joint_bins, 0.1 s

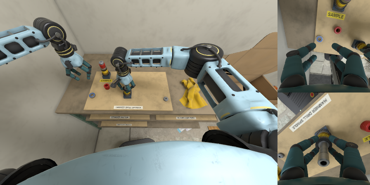R joints 87 11 -96 85 -92 83 -154, 459 18 110, 0 -1 -100, 68 73 -1, 23, tips 19 -20 130, 19 20 131, -19 20 131, -19 -21 131. L joints 106 49 -104 94 -80 87 -47, 509 238 206, 0 0 -100, 0 -100 0, 39, tips 18 28 131, 19 -27 131, -19 -27 131, -19 27 131. Torso joints 680. Base. Camera 123 -9 585, 52 -8 -85, -15 -99 0

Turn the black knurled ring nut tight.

127 129 129 129 127 128 169 18 128 129 127 128 128 128 128 128 128 128 128 128 128 128 128 128 128 128 128 88 128 128 128 128 128 128 128 128 128 128 128 128 128 128 128 128
